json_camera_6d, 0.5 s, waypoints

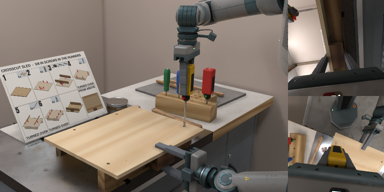R 151 -22 1339, 1 95 31, -47 28 -84, 42. L 51 195 1231, -73 -23 64, -1 95 32, 60. Base. Camera 624, 1 -95 -32
{"right": {"position": [0.151, -0.022, 1.339], "rotation": [0.881, 0.141, -0.451, -0.473, 0.279, -0.836], "gripper": 0.042}, "left": {"position": [0.051, 0.195, 1.231], "rotation": [0.679, -0.231, 0.697, -0.011, 0.946, 0.324], "gripper": 0.060}, "base": [0.000, 0.000, 0.000]}

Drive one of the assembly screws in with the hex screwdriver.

{"right": {"position": [0.150, -0.013, 1.341], "rotation": [0.872, 0.143, -0.467, -0.489, 0.276, -0.828], "gripper": 0.032}, "left": {"position": [0.051, 0.195, 1.231], "rotation": [0.681, -0.229, 0.696, -0.001, 0.950, 0.313], "gripper": 0.020}, "base": [0.000, 0.000, 0.000]}
